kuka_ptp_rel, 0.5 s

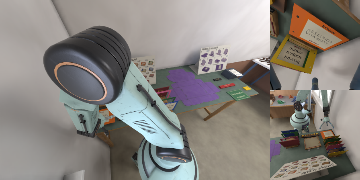R joints -37 24 135 -90 32 60, 383 156 108, 48 -22 -85, 45 89 2, 142, tips 0 -102 133, 90 52 133, -90 52 133. Torso joints 302. Base. Head -43 50. Camera 26 157 731, 47 -45 -76, -69 -73 0

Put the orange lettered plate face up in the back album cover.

PTP_REL {A1 10.28, A2 0.17, A3 -7.25, A4 35.43, A5 -9.89, A6 6.34}
SET_thumb({thumb_x 0.0, thumb_y -1.0, thumb_z -0.4})
